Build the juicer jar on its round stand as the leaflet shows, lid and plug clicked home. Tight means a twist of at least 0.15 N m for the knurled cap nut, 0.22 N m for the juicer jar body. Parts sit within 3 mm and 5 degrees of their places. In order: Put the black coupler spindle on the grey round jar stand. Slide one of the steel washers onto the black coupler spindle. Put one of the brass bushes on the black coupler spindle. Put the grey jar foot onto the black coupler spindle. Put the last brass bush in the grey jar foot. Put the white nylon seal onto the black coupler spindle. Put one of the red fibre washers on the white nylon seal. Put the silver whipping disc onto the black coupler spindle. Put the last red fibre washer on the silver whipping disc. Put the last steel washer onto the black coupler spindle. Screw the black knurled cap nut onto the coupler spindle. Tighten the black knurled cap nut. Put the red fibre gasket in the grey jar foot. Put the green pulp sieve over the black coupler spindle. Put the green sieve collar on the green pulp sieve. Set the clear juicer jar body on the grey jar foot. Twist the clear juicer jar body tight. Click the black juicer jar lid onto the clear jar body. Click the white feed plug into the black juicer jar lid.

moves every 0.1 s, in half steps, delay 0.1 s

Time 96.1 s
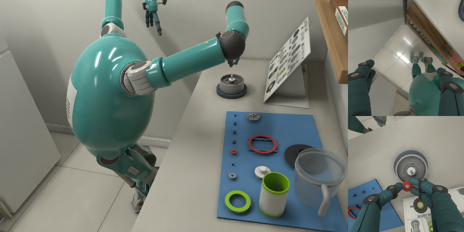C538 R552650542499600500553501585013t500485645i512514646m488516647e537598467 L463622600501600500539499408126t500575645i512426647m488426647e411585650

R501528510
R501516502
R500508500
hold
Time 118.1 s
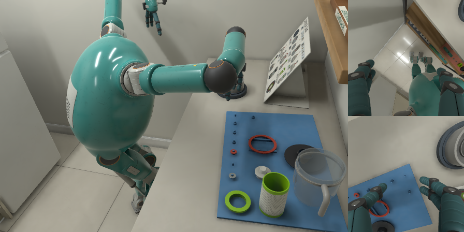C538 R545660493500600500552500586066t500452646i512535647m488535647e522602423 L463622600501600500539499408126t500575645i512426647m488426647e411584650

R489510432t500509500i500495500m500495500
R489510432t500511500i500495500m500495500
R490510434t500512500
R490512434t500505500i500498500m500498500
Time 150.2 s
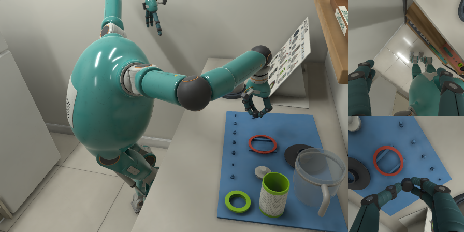C538 R561661459507600506432500574017t500484644i512518646m488517646e501602405 L463622600501600500539499408126t500575645i512426647m488426647e411584650

R497490552501462502500
R497490552501462502500e529496524
R495490553502464499500e527494524
R495490553502464499500e528494526
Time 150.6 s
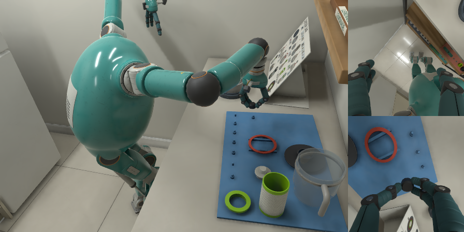C538 R560659471504600507414500551017t500484644i512518646m488517646e508602409 L463622600501600500539499408126t500575645i512426647m488426647e411584650

R495492553500464500500
R497490552500462500500
R497492552500462500500
R497492554500464500500
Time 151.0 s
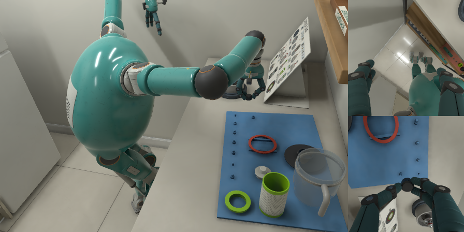C538 R559657484502600508402500522017t500484644i512518646m488517646e516601417 L463622600501600500539499408126t500575645i512426647m488426647e411584650

R496492554500464500500
R495492553501462502500
R497492552503462501500t500526487i500474488
R497492552502464499500
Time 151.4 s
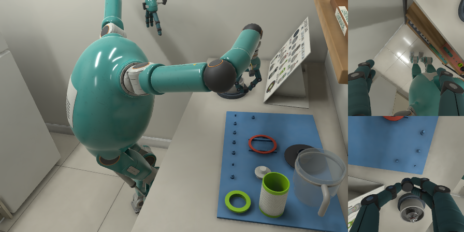C538 R558655494499600509400500497017t500484644i512518646m488517646e521601423 L463622600501600500539499408126t500575645i512426647m488426647e411584650

R495494553500464500500
R496492554500462500500
R496492554500464500500e524494545
R496494554500464500500
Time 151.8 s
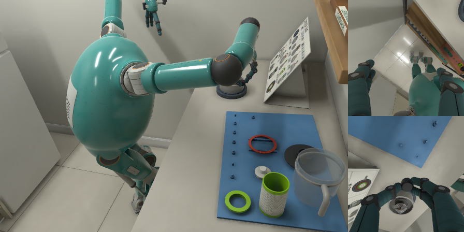C538 R557654506497600508405500469017t500483645i512518646m488517646e527601432 L463622600501600500539499408126t500575645i512426647m488426647e411584650

R497494552502462499500
R497496552502462499500
R495496553500464500500
R496496554500464500500
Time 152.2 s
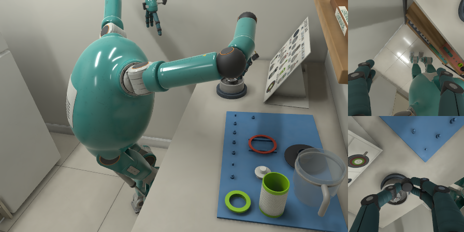C538 R556652518495600507418500443017t500483645i512518646m488517646e532601442 L463622600501600500539499408126t500575645i512426647m488426647e411584650

R496496554500464500500
R496498554500462500500e514494552
R496498554502462499500
R496498554502464499500
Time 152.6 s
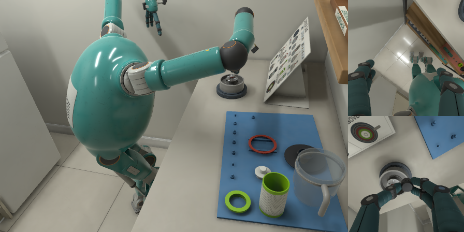C538 R555652531493600505440500420017t500483645i512518646m488517646e537601457 L463622600501600500539499408126t500575645i512426647m488426647e411585650

R496502556500464500500
R496508556500468500500
R495522548500480500500
R495532535
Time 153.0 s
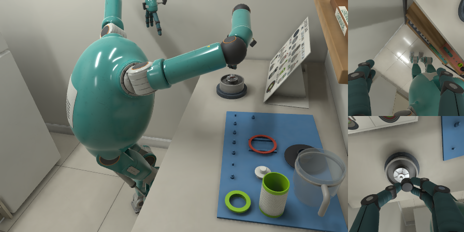C538 R554653542492600504458500409017t500483645i512518646m488517646e538603467 L463622600501600500539499408126t500575645i512426647m488426647e411585650

R498528518
R501516504
R500508500
hold
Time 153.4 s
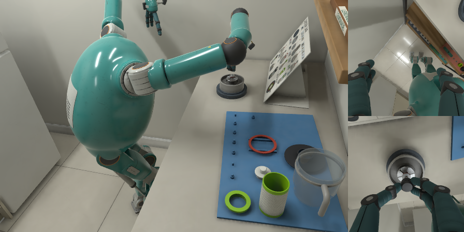C538 R554658545492600503459500409017t500483645i512518646m488517646e539605471 L463622600501600500539499408126t500575645i512426647m488426647e411585650

R500502500
hold
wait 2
R500506500
R502514499
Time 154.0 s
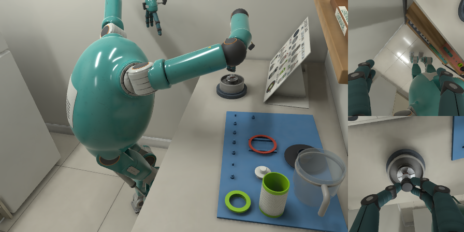C538 R554658545492600504459500409017t500483645i512518646m488517646e539606471 L463622600501600500539499408126t500575645i512426647m488426647e411585650

R504518499
R504518501
R501514502
R498510501e499498498
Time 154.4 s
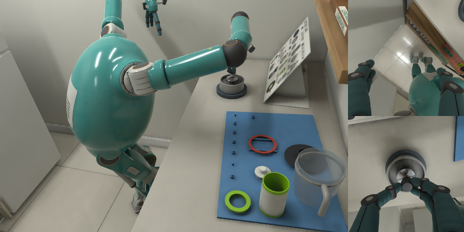C538 R554662545492600503459500409017t500483645i512518646m488517646e540608471 L463622600501600500539499408126t500575645i512426647m488426647e411585650

R496506501
R498504501
R500506500
R502506499
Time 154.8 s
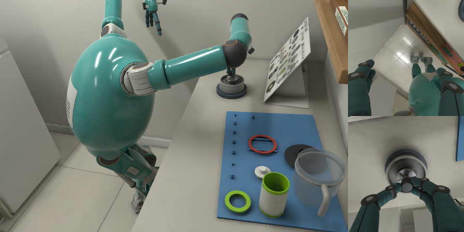C538 R554663546492600504459500409017t500483645i512518646m488517646e539608471 L463622600501600500539499408126t500575645i512426647m488426647e411585650

hold
R503502501
R501502502
R498502501
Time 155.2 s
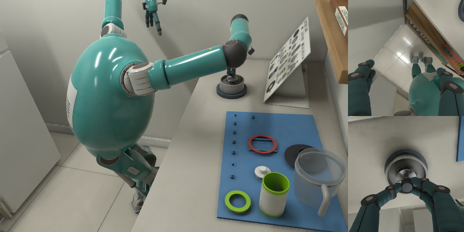C538 R554664546492600504459500409017t500483645i512517646m488517646e540608471 L463622600501600500539499408126t500575645i512426647m488426647e411585650

hold
R499500498
hold
R501502497
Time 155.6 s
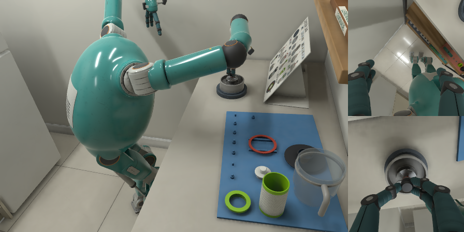C538 R554664546492600503459500409017t500483645i512517646m488517646e540608471 L463622600501600500539499408126t500575645i512426647m488426647e411585650

R504502499
hold
R503502501
R501502502
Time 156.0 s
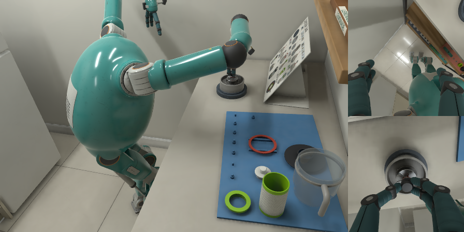C538 R554664545492600504459500409017t500483645i512517646m488517646e540608471 L463622600501600500539499408126t500575645i512426647m488426647e411585650

hold
R498502501
hold
hold
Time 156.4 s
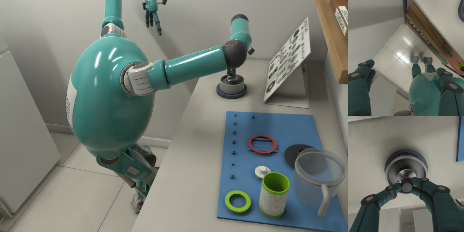C538 R554664546492600503459500409017t500483645i512517646m488517646e540608471 L463622600501600500539499408126t500575645i512426647m488426647e411585650

hold
R500504500
R499504498500502500500
R501504497500516500500
R502504499500532500500
R500504500500538500500
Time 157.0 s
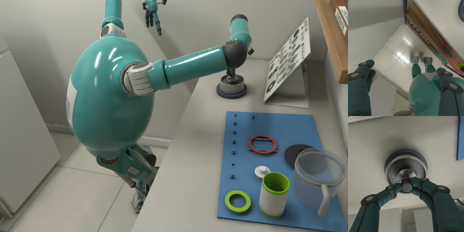C538 R554664545492600504452500412017t500483645i512517646m488517646e540608470 L463622600501600500539499408126t500575645i512426647m488426647e411585650

R499504498499538498500
R501504497499540498500e497490492
R501504497500540500500
R499504498500540500500
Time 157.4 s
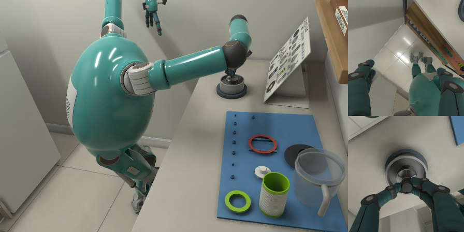C538 R554664545494600506429500430017t500483645i512517646m488517646e539606469 L463622600501600500539499408126t500575645i512426647m488426647e411584650

R499504498500538500500
R499504498500538500500
R499504498500540500500
R499504498500540500500e498490494
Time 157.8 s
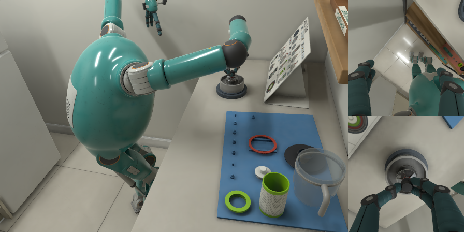C538 R554664545496600508413500450017t500483645i512517646m488517646e539606468 L463622600501600500539499408126t500575645i512426647m488426647e411584650

R499504498500538500500
R499504498500538500500
R500504500500540500500
R499504498500540500500
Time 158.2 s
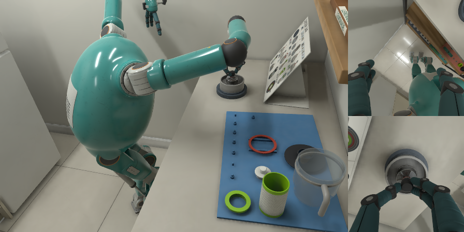C538 R554664545499600509402500481017t500483645i512517646m488517646e539604467 L463622600501600500539499408126t500575645i512426647m488426647e411585650

R499504498500536500500
R499504498498522501500
R500504500498508501500
R500504500
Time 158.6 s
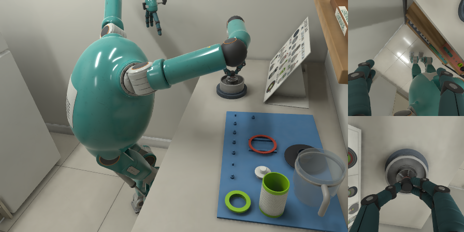C538 R554664545500600509400500501017t500483645i512517646m488517646e538604466 L463622600501600500539499408126t500575645i512426647m488426647e411585650

hold
Rt500521491i500481492m500481492
Rt500507498i500493498m500493498
R500502500t500499500i500501500m500501500
Rt500498500i500502500m500502500
Rt500498499i500503500m500503500
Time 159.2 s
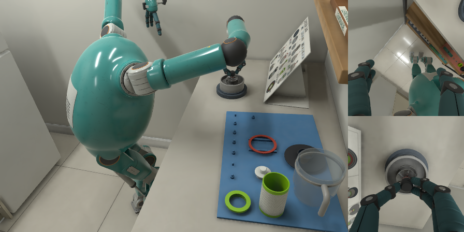C538 R554664545500600509400500502021t500480645i512519646m488518646e538604467 L463622600501600500539499408126t500575645i512426647m488426647e411585650

R500500500492500501500t500497500i500504500m500504500
R501500502483494500500t500495500i500505500m500505500
R499498503487464498500i500503500e499494528
R499498503496432499500
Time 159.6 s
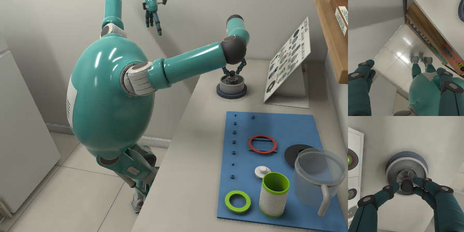C538 R554664545500600501400500496029t500477645i512523646m488523646e539604470 L463622600501600500539499408126t500575645i512426647m488426647e411585650

R500498500500420500500e501504504
R500500500500416500500
R499500503500416500500
R499502503501416502500e503510501
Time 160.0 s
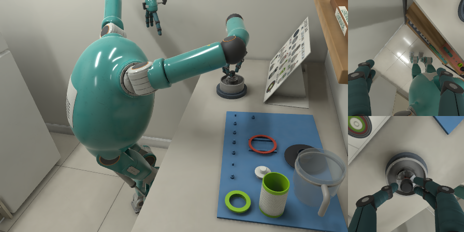C538 R554664545500600500420500440032t500475645i512524646m488524646e539604471 L463622600501600500539499408126t500575645i512426647m488426647e411584650

R500500500501416502500
R500498500500420500500
R498500501500450500500
hold
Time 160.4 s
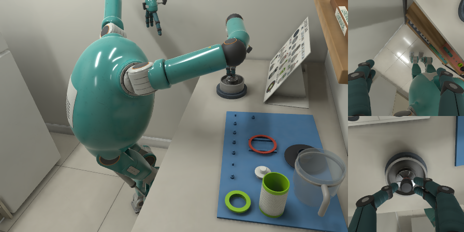C538 R554664545500600500467500406032t500475645i512524646m488524646e539607472 L463622600501600500539499408126t500575645i512426647m488426647e411584650

R500500500500498500500
hold
Rt500504500i500497500m500497500
Ri500496500m500496500
Rt500504500m500496500
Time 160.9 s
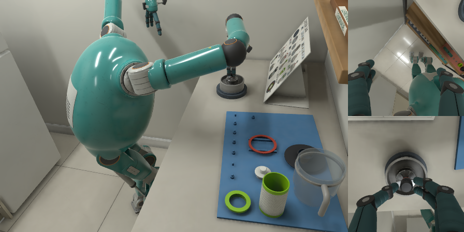C538 R553664545500600500470500405029t500477645i512522646m488523646e539607472 L463622600501600500539499408126t500575645i512426647m488426647e411584650

Rt500504500i500496500m500496500
Rt500504500i500496500m500496500
Rt500499500i500496500m500496500
Rt500505498i500497499m500497499
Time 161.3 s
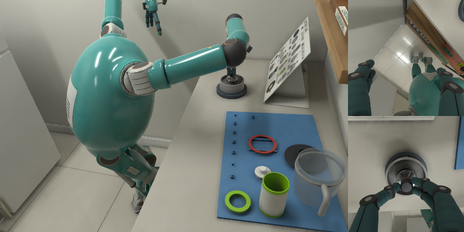C538 R553664545500600500470500405022t500480646i512519646m488519646e539607472 L463622600501600500539499408126t500575645i512426647m488426647e411584650

Rt500518493i500489496m500489496
Rt500528486i500481492m500481492
Rt500530484i500478490m500478490
Ri500477490m500476490
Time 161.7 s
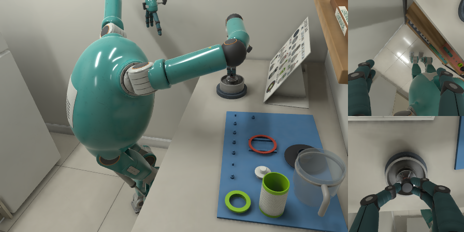C538 R553664545500600500470500405017t500483644i512517646m488518646e539607472 L463622600501600500539499408126t500575645i512426647m488426647e411584650

R500502500t500528486
R500506500500506500500e499492503
R500506500500544500500
R501504497500584500500
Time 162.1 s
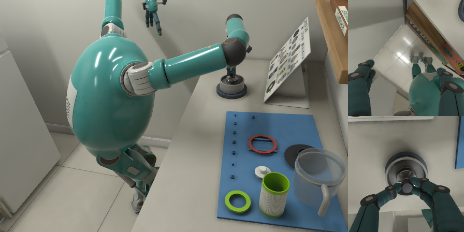C538 R553664545500600500464500407017t500483644i512517646m488518646e539606472 L463622600501600500539499408126t500575645i512426647m488426647e411584650

R502504499499600498500
R502506499499604498500e498492501
R499506498500606500500
R499504498500604500500e497490499
